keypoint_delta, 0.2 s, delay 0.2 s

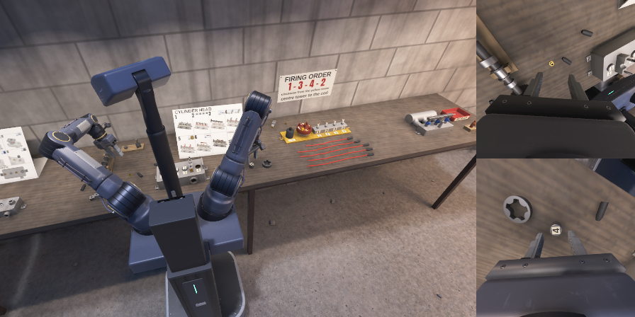R 62 972 1047, 1 100 0, -73 0 -68, 50. L -687 894 1012, 36 93 -8, 91 -37 -20, 52. Base. Camera 1037, -1 68 73, 100 2 0

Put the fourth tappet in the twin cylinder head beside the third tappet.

R500500500 L389518499521484549524497510 B500500500
